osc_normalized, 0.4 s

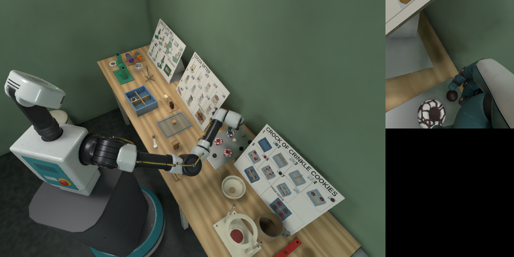R 506 -627 62, 0 0 -100, 98 -22 0, 39, tips 15 10 124, 15 84 126, 6 44 74, -10 40 66, -22 39 59. Base. Camera -296 -576 1072, 59 13 -80, 23 -97 0

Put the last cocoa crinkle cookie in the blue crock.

[-0.007, -0.005, -0.028, 0.002, -0.006, 0.000, 0.19, 0.000, 0.000, 0.000, 0.000, 0.000, 0.000, 0.000, 0.000, 0.000, 0.000, 0.000, 0.000, 0.000, 0.000, 0.000, 0.000, 0.000, 0.000]
